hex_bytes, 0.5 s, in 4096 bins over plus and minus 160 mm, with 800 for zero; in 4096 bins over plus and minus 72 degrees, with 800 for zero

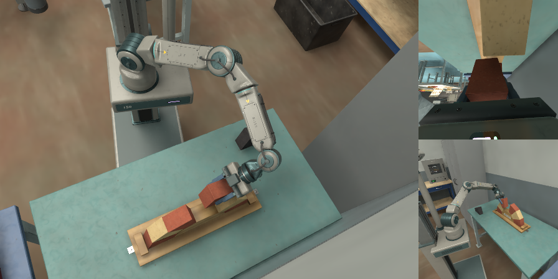R 131 1024 291, -72 61 -34, 46 5 -88, 55. Base. Camera 1234, 10 90 43, 99 -11 0

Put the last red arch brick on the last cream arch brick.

8C690484B8057FA82C9CD800800800
